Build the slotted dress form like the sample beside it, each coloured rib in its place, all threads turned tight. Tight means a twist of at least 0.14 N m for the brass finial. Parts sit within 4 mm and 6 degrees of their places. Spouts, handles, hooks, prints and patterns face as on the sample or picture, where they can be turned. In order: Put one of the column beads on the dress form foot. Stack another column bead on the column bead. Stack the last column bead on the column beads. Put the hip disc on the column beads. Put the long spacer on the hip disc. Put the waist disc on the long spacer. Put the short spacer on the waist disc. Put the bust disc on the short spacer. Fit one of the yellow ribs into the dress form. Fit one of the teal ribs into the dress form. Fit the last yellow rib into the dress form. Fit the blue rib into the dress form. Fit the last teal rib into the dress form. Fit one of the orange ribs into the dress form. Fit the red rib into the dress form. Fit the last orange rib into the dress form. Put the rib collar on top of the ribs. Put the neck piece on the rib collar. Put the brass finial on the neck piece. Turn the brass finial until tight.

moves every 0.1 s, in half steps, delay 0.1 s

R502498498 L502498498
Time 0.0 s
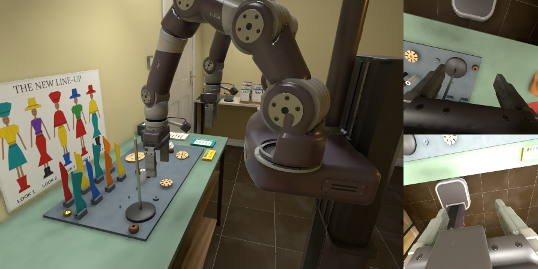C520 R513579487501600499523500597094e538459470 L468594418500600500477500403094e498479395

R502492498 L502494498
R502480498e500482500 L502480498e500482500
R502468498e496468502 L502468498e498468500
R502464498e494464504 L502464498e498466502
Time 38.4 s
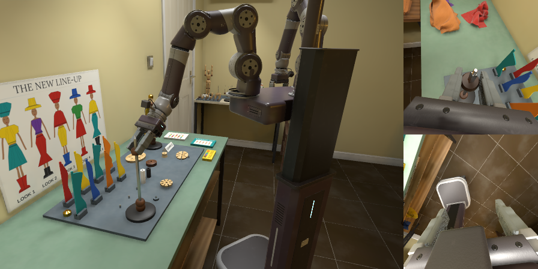C520 R612573594500600499587501550094e618452564 L445591435455564438419501559034e495490476

L504618500
L504618500
L504610502
L504598502
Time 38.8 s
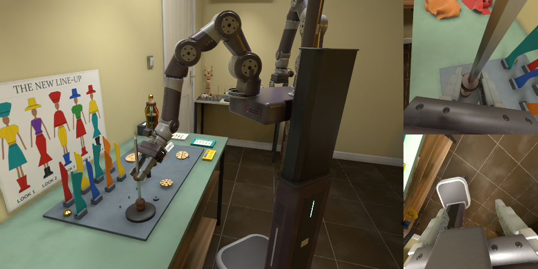C520 R612572594500600499587501550094e618452564 L444616435455564438419501559034e488512474

L504574502
L504550500
L504530500
L504518500500500500517
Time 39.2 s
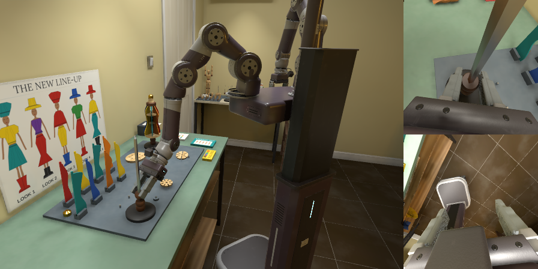C520 R612572594500600499586500550094e618452564 L444633435455564438419500559034e486529474

L504508500
L504502500
hold
hold
hold
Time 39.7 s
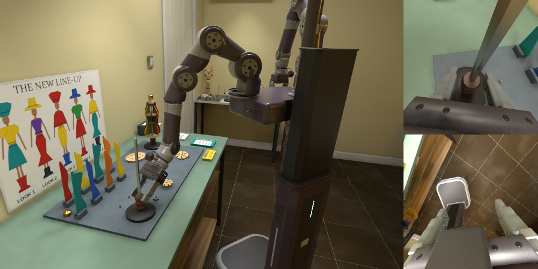C520 R612572594500600499586500550094e618452564 L445636435455564438419500559051e486532474

hold
L502488500
L502472500
L500450500
L500428500
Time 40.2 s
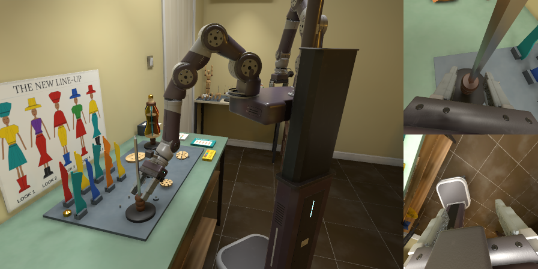C520 R612572594500600499586500550094e618452564 L445632435455564438420500559051e486529474

L500404498
L500388498
L502380498
L500376498
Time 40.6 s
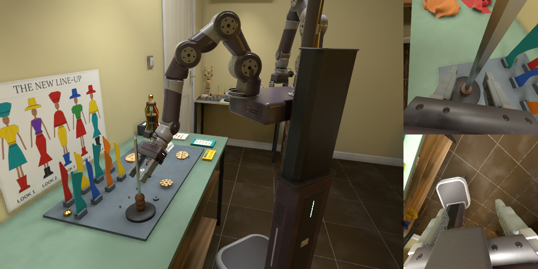C520 R612573594500600499586500550094e618452564 L444611435454564439420500560051e489511474

L500376498
L500376498
L500378498
L498382498
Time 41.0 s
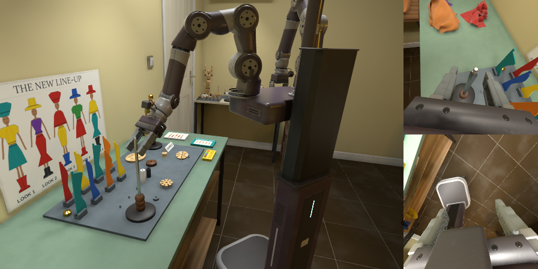C520 R612573594500600499586500550094e618452564 L445585435454564439420500560051e497488476

L498396498
L500414498
L500440500
L500462500
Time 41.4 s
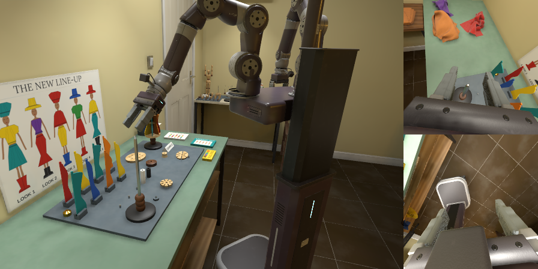C520 R612573594500600499586500550094e618452564 L445565435454564438420500560051e506471477

L500482498
L500494498
hold
hold
B500500499
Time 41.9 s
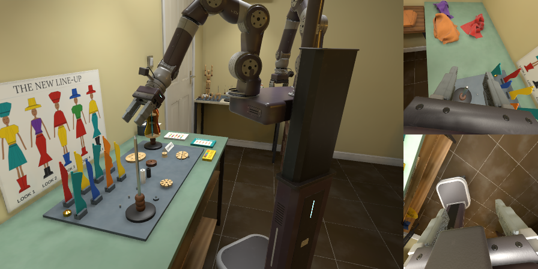C520 R612572594500600499586500550094e618452564 L445562435455564438420500559051e508467478

B500500492
B500500479
B500500464
B500500451
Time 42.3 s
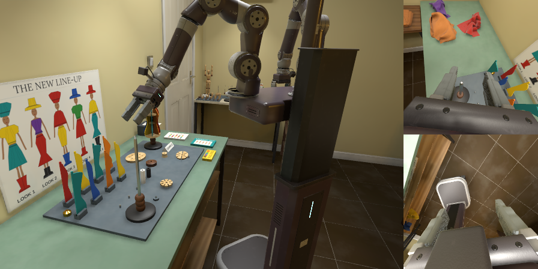C520 R616572593500600499588500547094e620452564 L442562441452564440422500563051e508467480

B500500440
B500500432
B500500427
B500500426
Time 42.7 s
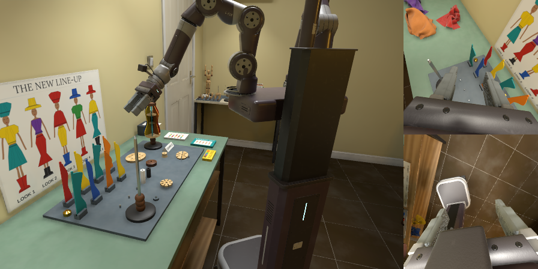C520 R634573586500600499596500530094e631452558 L435562469442564450435500576051e507467494

B500500429
B500500435
B500500443
B500500454
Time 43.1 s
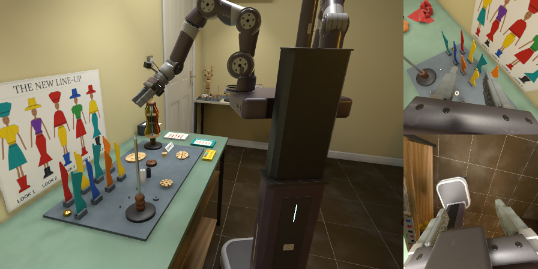C520 R652573575500600499600501510094e644452548 L433562501433564463451500587051e508467512

B500500468
B500500484
B499505490
B497518481
